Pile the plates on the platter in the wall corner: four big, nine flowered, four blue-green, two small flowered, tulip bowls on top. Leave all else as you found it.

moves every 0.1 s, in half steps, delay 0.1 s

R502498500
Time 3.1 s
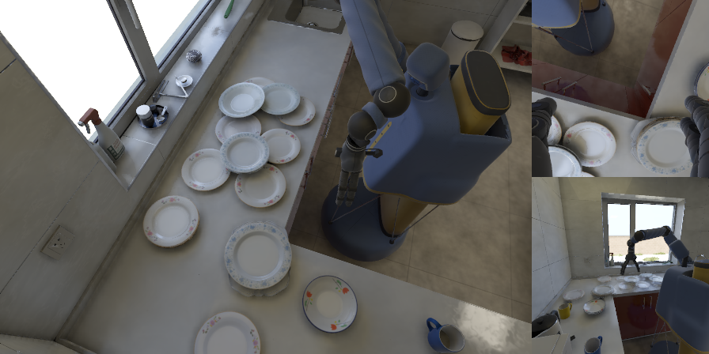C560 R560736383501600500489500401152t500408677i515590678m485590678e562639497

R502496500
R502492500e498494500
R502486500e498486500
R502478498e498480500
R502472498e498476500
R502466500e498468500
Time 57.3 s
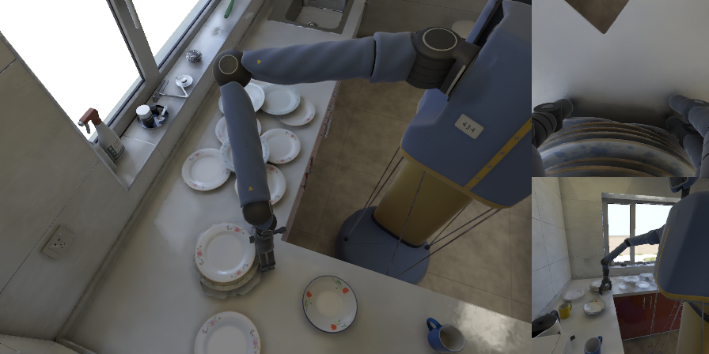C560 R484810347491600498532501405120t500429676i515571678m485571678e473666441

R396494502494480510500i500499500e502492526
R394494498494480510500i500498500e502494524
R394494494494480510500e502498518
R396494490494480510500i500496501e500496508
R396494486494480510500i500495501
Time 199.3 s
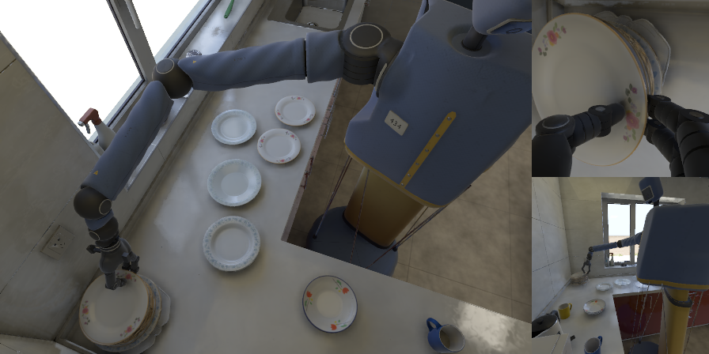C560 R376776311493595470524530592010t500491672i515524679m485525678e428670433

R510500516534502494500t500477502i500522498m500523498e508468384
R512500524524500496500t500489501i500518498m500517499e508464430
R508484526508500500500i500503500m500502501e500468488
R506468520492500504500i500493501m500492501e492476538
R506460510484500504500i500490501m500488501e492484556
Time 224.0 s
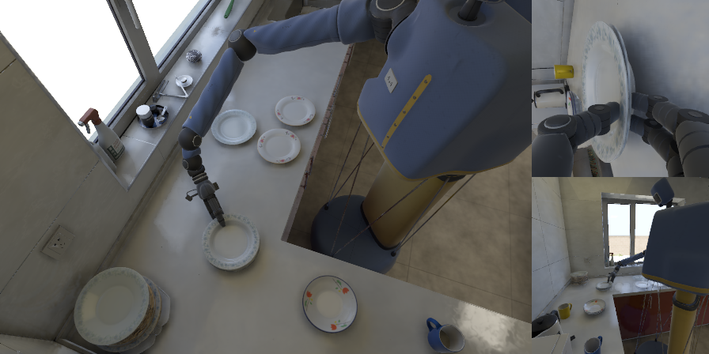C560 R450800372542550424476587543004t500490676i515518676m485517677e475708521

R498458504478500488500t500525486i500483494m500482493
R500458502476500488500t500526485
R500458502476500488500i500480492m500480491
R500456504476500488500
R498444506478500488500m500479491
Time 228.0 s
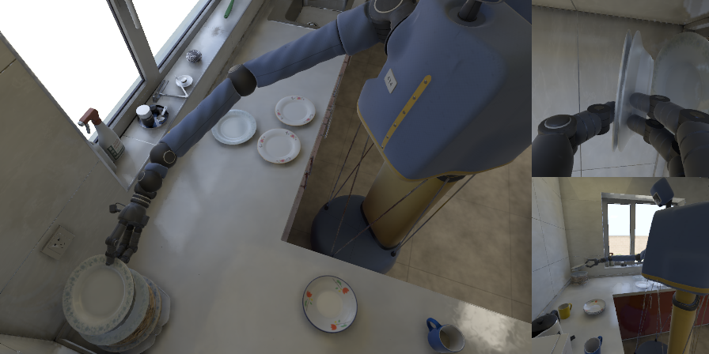C560 R379743318469517407505599516008t500489677i515520677m485519677e474721486

R492520466
R492534462
R496542470496500500500
R500542488506502498500
R504532502516502494500
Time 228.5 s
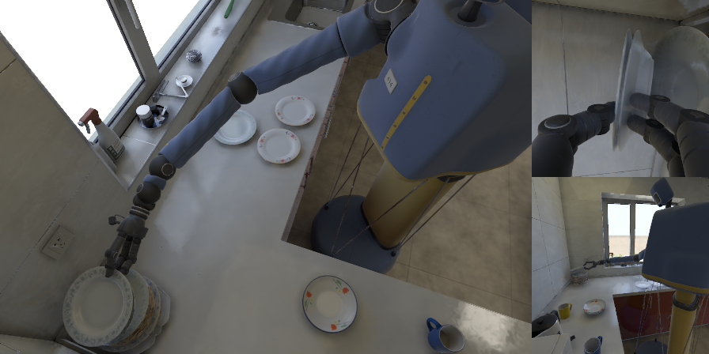C560 R377754311469520407506598519008t500490677i515520677m485519677e475721476

R506520510524500492500
R506518508530500490500
R506522504534500488500t500524485
R504522500536500488500t500523487i500480493m500479492
R502520498538500488500t500522488m500478492
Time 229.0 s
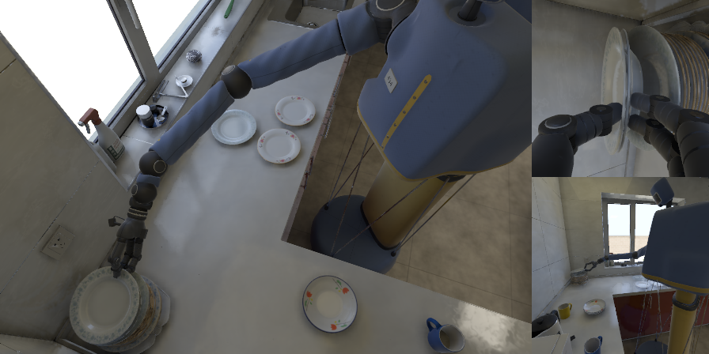C560 R378762313472548417515588545004t500494674i515520677m485520678e469708472

R502516498538500488500t500520488i500479492m500478491
R502514496538500488500m500477491
R504516496538500486500t500519489
R502512494532502488500t500518490i500478491m500476490
R502506496526502492500t500517491i500477490
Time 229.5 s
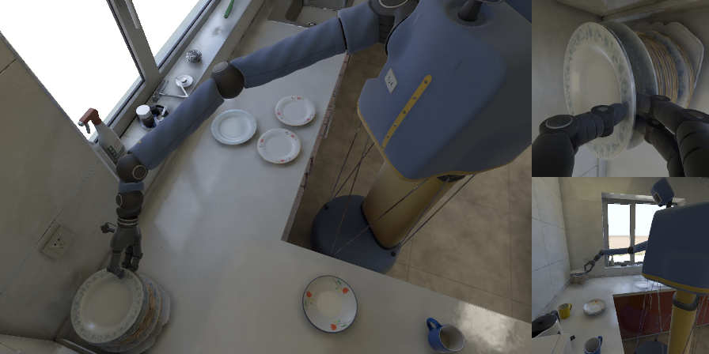C560 R377767313479574436524568570003t500496672i515522678m485521679e465691453

R504504500516500496500i500476490m500474489
R504500500508500498500t500516492
Rt500515492i500475489
Rt500515493m500473488
hold
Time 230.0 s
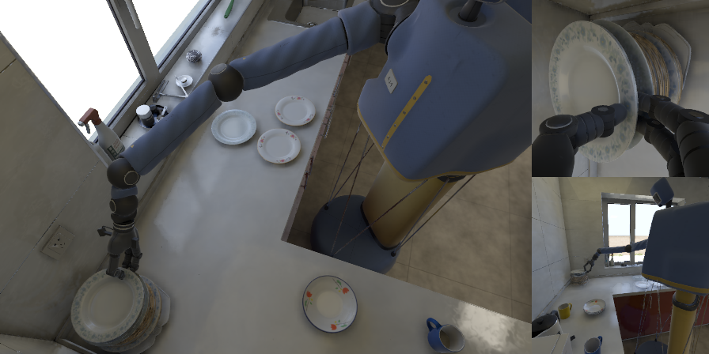C560 R377768313480578441525562574003t500497672i515522679m485522679e465688448

hold
Rt500514494
hold
hold
Ri500474488m500473487
Rt500513494
hold
hold
Rt500513495m500472487
hold
Rt500512495
hold
hold
Rt500512495i500473487
hold
Rm500472486
Rt500511496
hold
hold
hold
Rt500510497m500471486
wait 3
Rt500510497
Ri500472486
Rt500509497
hold
Rm500471485
Ri500475489m500474488
Rt500504499i500487495m500486495
R502494494t500499500i500501500m500501500
R502494496t500498500i500501500m500501500
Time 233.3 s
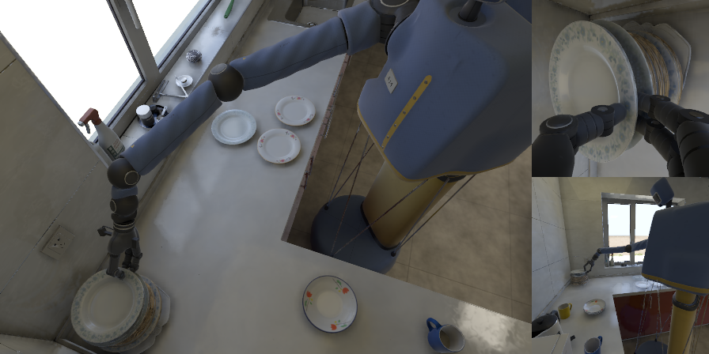C560 R377768313480578441525563574004t500496673i515522679m485522679e465688448

R506494500t500496500i500502499m500502499
R508496514t500496501i500500499m500500499
R512494528t500484502i500505498m500504498
R516488540t500480503m500503498
R518482546t500485503m500503498e494512546
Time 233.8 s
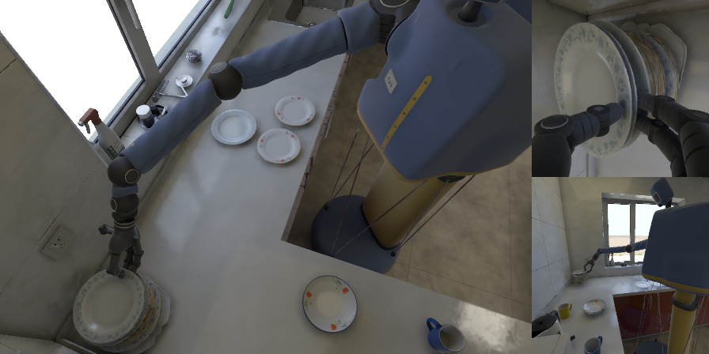C560 R378768315480579442525562575016t500489674i515528679m485527680e464688451

R520474550i500499500m500499499
R524466556i500496500m500496500
R530480570500504500500i500494500
R538514584502506498500i500495500
R544542594502506498500
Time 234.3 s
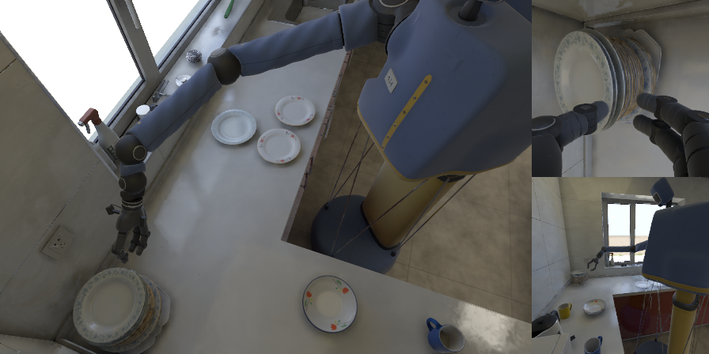C560 R385762333478579442527562574030t500474676i515527678m485526678e463692478

R546550596500508498500m500499500
R546552598500508498500
R546552594500506500500t500499500
R548552592500506500500
R552552592502508498500
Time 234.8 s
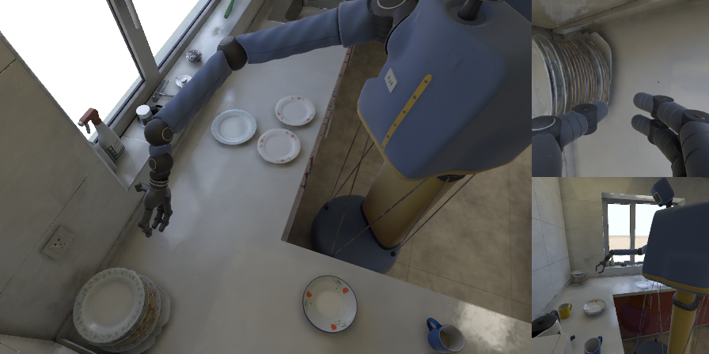C560 R395775357475579444532561572029t500474676i515525678m485525678e468701502

R550550590502508498500
R550550590500508500500
R542542574500506500500
R532528552500504498500
R518514524
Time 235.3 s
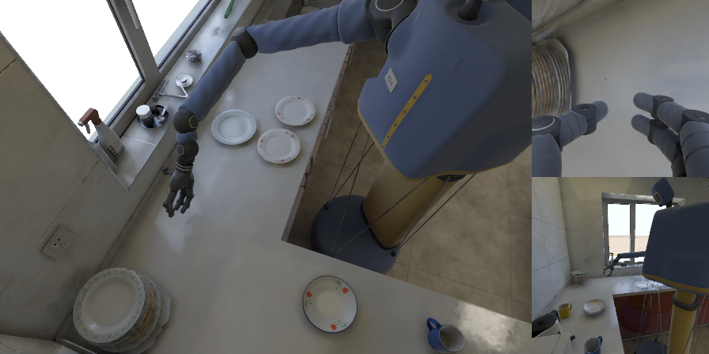C560 R409789382471579447538561570030t500473677i515525678m485525678e479709529

R508506508
R502498498502500500500
hold
hold
R504496500 B497499497
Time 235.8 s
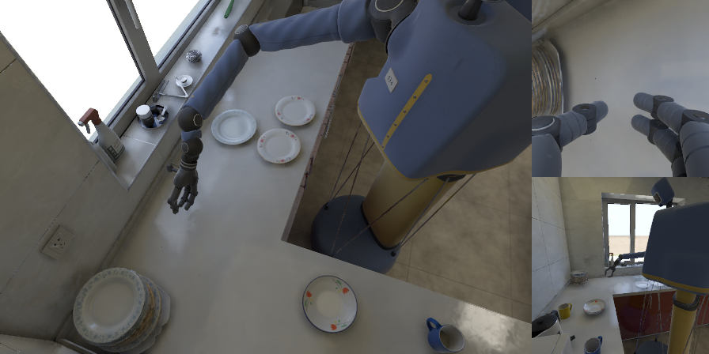C560 R410791385471580448539560570030t500473677i515525678m485525678e479709530

B489497489
B478494479
B468491470
B458489461
B450488453
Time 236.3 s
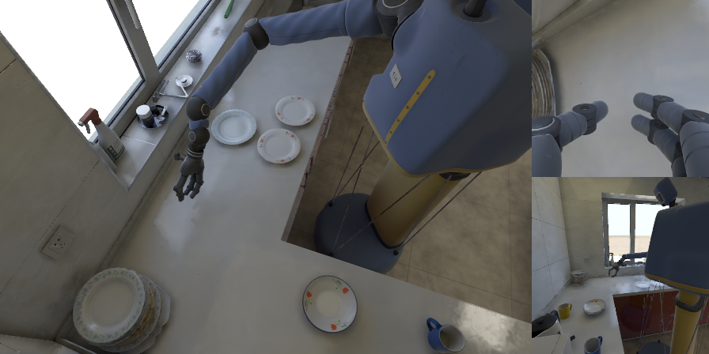C560 R415791402468580450543560568030t500473677i515525678m485525678e493709544

B444487447
B438485442
B436485440
B435485439
B436485440
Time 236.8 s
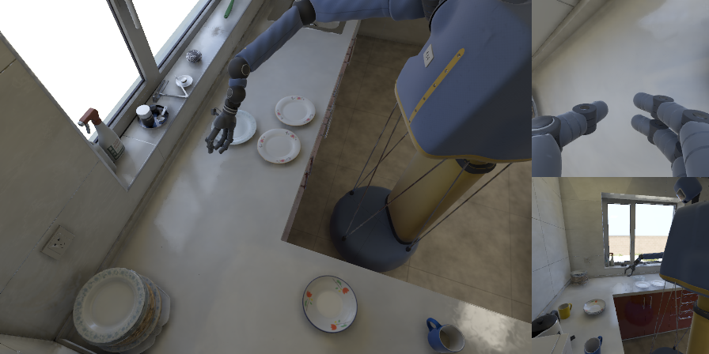C560 R447790467457580458557560557030t500473677i515525678m485525678e561709591

B440486443
B445487448
B452488455
B461490463
B471492472
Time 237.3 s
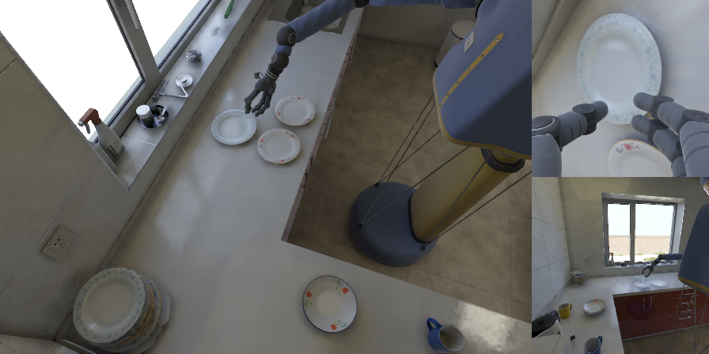C560 R482790512450580466566560545030t500473677i515525678m485525678e608709611

B481495482
B492498492
hold
hold
hold
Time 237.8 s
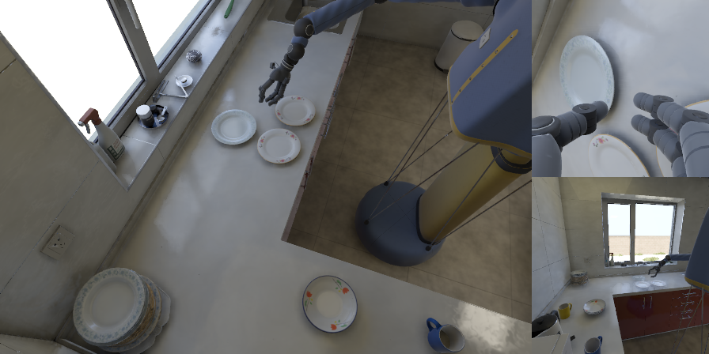C560 R494791526449580469568560541030t500473677i515525678m485525678e627709616

hold
hold
hold
hold
hold
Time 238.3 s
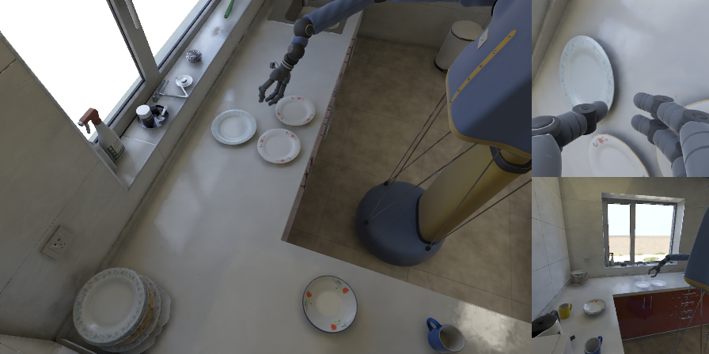C560 R495790526448580469568560541030t500473677i515525678m485525678e627709617

R496512494t500501500
R490530490t500507498i500494499m500494499
R484550484t500503500i500497500m500497500
R480562484t500506498i500495498m500495498
R486554488t500515495i500488496m500488496
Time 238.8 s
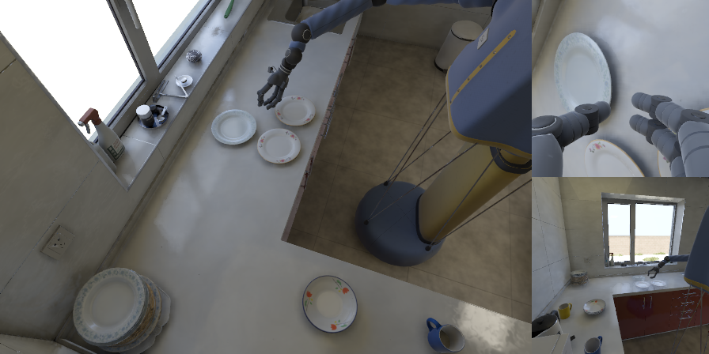C560 R492799523449580469568560542022t500477676i515522678m485522678e624714612

R486536490t500501500i500498500m500498500
R462522476t500506498i500495499m500495499
R434520454t500492504i500505503m500506503
R414510442i500504502m500504502
R410502442
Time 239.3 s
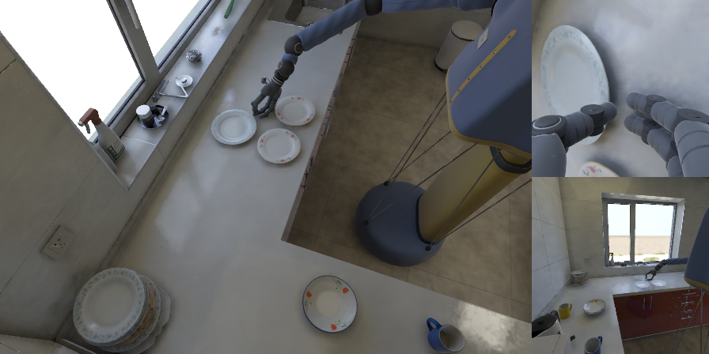C560 R482808518449580469568560542010t500484674i515516676m485516676e617718603

R426498450i500503501m500503501
R446500462t500499500i500503501m500503501
R464500476i500503501m500503501
R480500484i500504501
R490500492m500504501
